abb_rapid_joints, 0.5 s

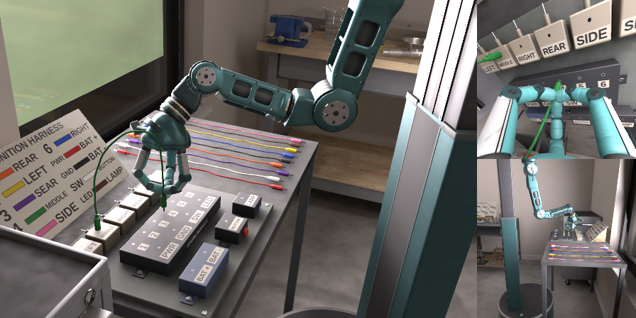R joints 5 5 102 29 -66 161, 480 53 884, 5 27 -96, -95 -28 -13, 0, tips 0 -10 138, 4 2 137, -9 5 137. Torso joints 761. Base. Camera 434 888 1397, -11 -88 -46, -99 9 6
MoveAbsJ [5.2,4.5,101.7,29.0,-66.1,160.8], vmax, fine, tool0;
g_MoveTo 0.0;
Set_thumb [0.0,-9.8,137.7];
Set_index [3.9,2.3,137.2];
Set_middle [-9.2,5.3,137.3];
Set_torso [760.8];
Set_base [0.0,0.0,0.0];

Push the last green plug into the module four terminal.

MoveAbsJ [5.3,4.5,100.2,29.5,-64.9,159.8], vmax, fine, tool0;
Set_thumb [0.0,3.2,127.7];
Set_index [-13.1,-7.7,122.2];
Set_middle [6.7,-3.7,123.3];
Set_base [0.1,0.0,0.0];
